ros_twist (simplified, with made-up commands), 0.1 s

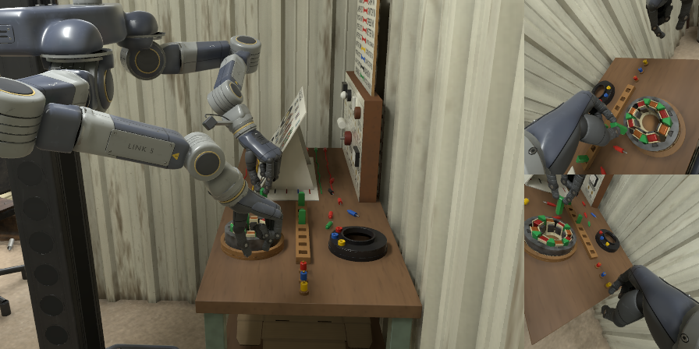R 416 -276 119, 0 0 -100, 82 58 0, 13, tips 15 27 124, 15 67 126, 6 43 74, -10 40 66, -21 39 60. L 409 12 132, 0 0 -100, -87 48 0, 0, tips 15 -35 125, 16 -58 126, 6 -44 67, -10 -41 60, -21 -41 54. Base. Camera 489 -1177 583, -6 94 -33, 100 6 -1

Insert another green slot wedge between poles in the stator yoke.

right_twist: {linear: {x: 0.000, y: -0.003, z: -0.001}, angular: {x: 0.00, y: 0.00, z: 0.00}}
right_gripper: {position: 0.013}
right_thumb: {thumb_x: 0.000, thumb_y: 0.000, thumb_z: 0.000}
right_index: {index_x: 0.000, index_y: 0.000, index_z: 0.000}
right_middle: {middle_x: 0.000, middle_y: 0.000, middle_z: 0.000}
right_ring: {ring_x: 0.000, ring_y: 0.000, ring_z: 0.000}
right_little: {little_x: 0.000, little_y: 0.000, little_z: 0.000}
left_twist: {linear: {x: -0.008, y: -0.020, z: -0.041}, angular: {x: -0.01, y: -0.03, z: 0.25}}
left_gripper: {position: 0.000}
left_thumb: {thumb_x: 0.000, thumb_y: 0.000, thumb_z: 0.000}
left_index: {index_x: 0.000, index_y: 0.000, index_z: 0.000}
left_middle: {middle_x: 0.000, middle_y: 0.000, middle_z: 0.000}
left_ring: {ring_x: 0.000, ring_y: 0.000, ring_z: 0.000}
left_little: {little_x: 0.000, little_y: 0.000, little_z: 0.000}
cmd_vel: {linear: {x: 0.000, y: 0.000}, angular: {z: 0.00}}
